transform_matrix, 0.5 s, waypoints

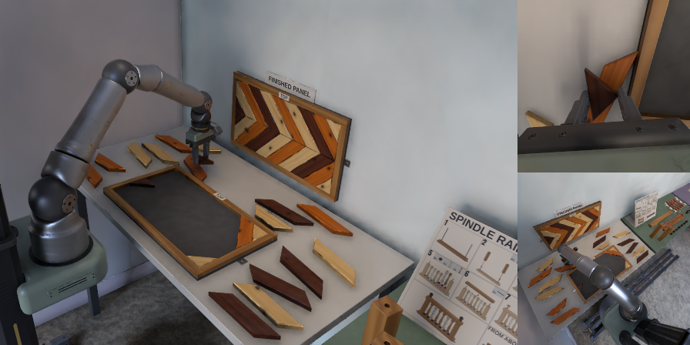R 636 157 55, 0 0 -100, -99 -17 0, 43. Base. Camera -322 -1102 888, 62 62 -49, 73 -68 6
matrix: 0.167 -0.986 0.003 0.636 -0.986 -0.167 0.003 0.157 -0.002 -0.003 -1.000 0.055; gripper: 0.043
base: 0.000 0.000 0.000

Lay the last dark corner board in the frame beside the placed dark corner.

matrix: -0.502 -0.865 -0.005 0.518 -0.865 0.502 0.002 0.177 0.001 0.005 -1.000 0.054; gripper: 0.033
